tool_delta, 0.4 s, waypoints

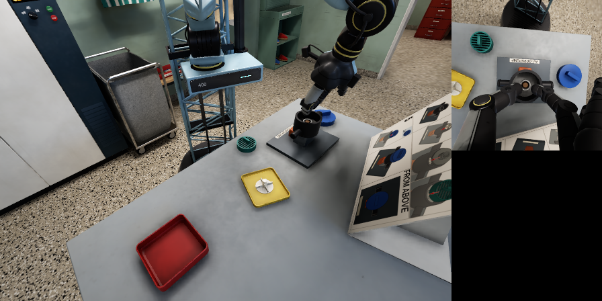R 248 351 576, -15 95 27, 75 -7 66, 17, tips 0 -21 176, 30 125 156, 0 19 178, -30 124 158. Camera 505, -4 67 74, 100 6 0

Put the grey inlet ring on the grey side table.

R489498536500501500499t500499500i500500500m500501500r500502499
